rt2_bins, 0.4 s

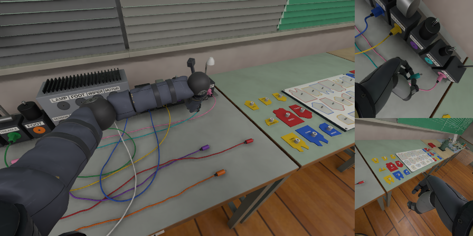R 430 -382 1090, 8 24 -97, 94 -34 -1, 13, tips 15 27 125, 15 67 126, 7 43 74, -10 40 66, -22 39 60. L 712 122 866, 71 -42 -57, 6 -77 64, 1, tips 17 -38 105, 18 -62 107, 6 -45 62, -10 -43 55, -22 -42 50. Base. Head 20 43. Camera 128 28 1296, 69 25 -68, 34 -94 0

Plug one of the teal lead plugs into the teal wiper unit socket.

0 128 128 128 128 128 128 220 128 128 128 128 128 128 128 128 128 128 128 128 128 128 128 144 132 123 95 138 177 255 128 128 128 128 128 128 128 128 128 128 128 128 128 128 128 128 128 128 128 128
